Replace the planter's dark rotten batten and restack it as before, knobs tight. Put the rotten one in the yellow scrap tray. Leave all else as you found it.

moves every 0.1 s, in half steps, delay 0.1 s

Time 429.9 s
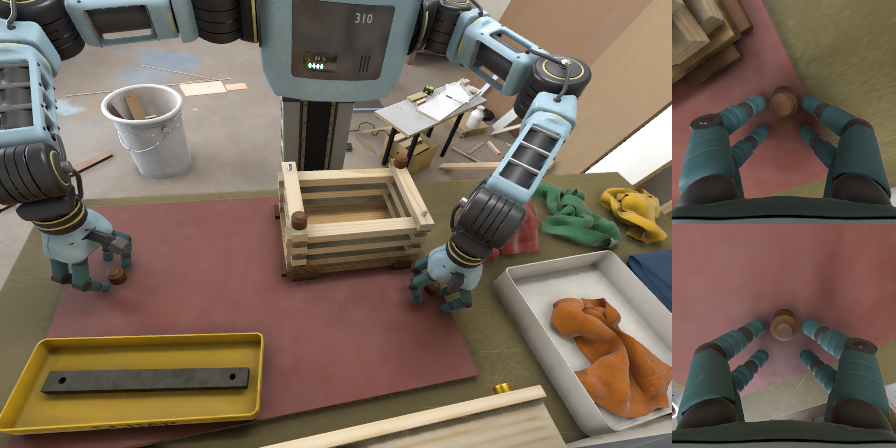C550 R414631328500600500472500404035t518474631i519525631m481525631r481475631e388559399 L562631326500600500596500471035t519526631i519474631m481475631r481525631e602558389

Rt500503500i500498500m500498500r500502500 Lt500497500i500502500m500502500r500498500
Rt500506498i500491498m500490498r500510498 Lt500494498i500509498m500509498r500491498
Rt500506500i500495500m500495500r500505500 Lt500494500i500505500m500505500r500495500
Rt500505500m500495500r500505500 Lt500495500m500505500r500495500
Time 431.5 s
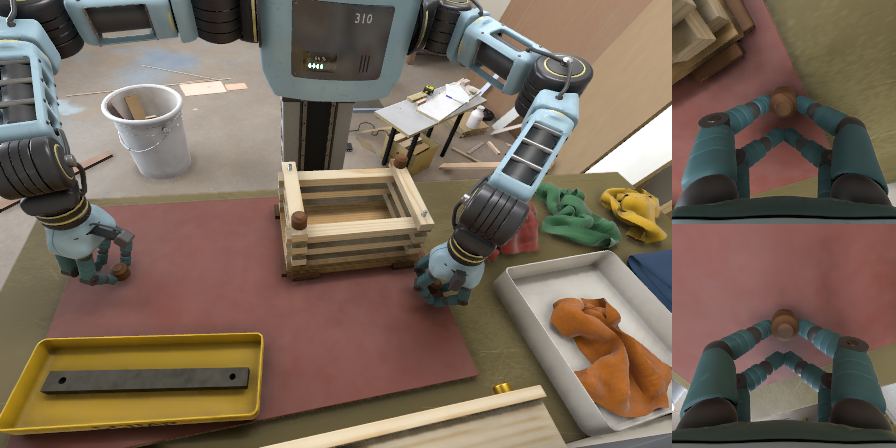C550 R417629329500600500478500402019t518484630i519518631m481505627r481494627e388559399 L562628325500600500596500471019t519517630i519482631m481494627r481506627e602557389

R597412550500438500500e501484497 L501416504e498472501
R610408558500428500500e504482488 L501410504e499456503
R620406561500422500500 L501408508500494500500e502456506
R622406562503420501500 L499408515500484500500
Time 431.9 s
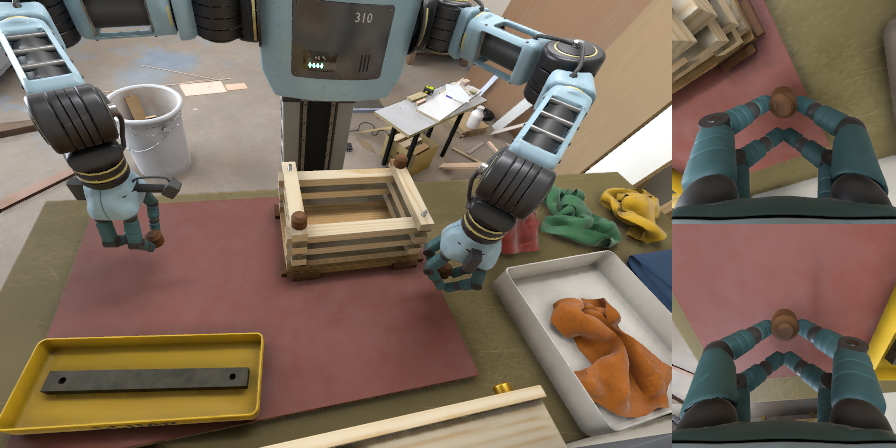C550 R434614338500600499516499401019t518484630i519518631m481505627r481494627e388556400 L562614326500600500596500471019t519517630i519482631m481494627r481506627e603552390

R622406562503420501500 L491408535500462500500
R622410562502420499500 L483412554500440500500
R625424563502420499500 L478426571500422500500
R625442563502420499500 L475444576501414502500
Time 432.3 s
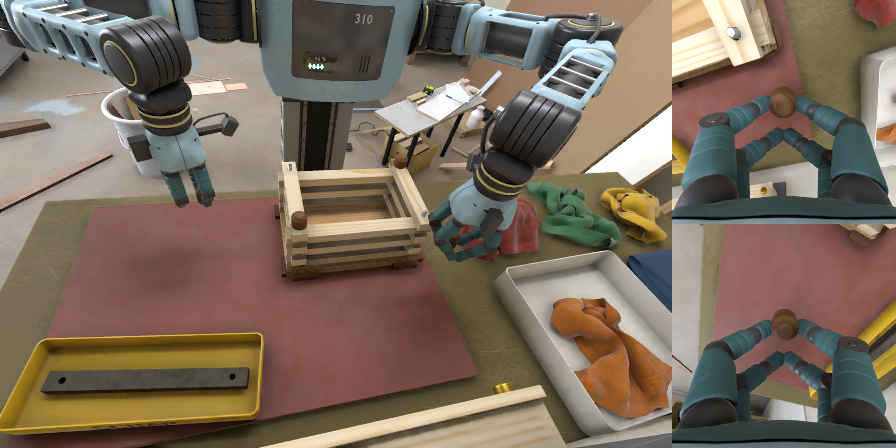C550 R455598348500600499560500420019t518484630i519518631m481505627r481494627e391553393 L560598332500600499600500496019t519517630i519482631m481494627r481506627e606543393

R625466563502420499500e563474424 L479468564503428501500
R622486560502420499500 L486486545503448501500
R612496557502426499500 L493496523503472501500
R598500551502436499500 L498500511
